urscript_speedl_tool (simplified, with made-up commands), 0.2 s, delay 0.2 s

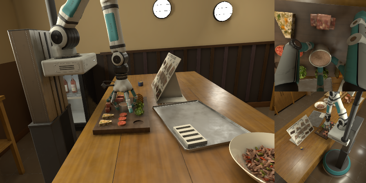R -93 349 861, 0 100 0, 78 0 62, 65, tips 0 -41 147, 111 -36 131, 24 33 147, -24 33 147, -112 -37 130. Base. Camera 402, -2 30 95, 100 7 0

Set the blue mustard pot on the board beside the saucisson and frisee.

speedl(in_tool([0.073, 0.085, -0.135, 0.00, 0.00, 0.09]), a=5)
rq_move(149)
set_thumb([0.000, 0.000, 0.000])
set_index([0.005, -0.002, -0.004])
set_middle([0.000, 0.000, 0.000])
set_ring([0.000, 0.000, 0.000])
set_little([0.000, 0.000, 0.000])
set_base([0.000, 0.000, 0.00])
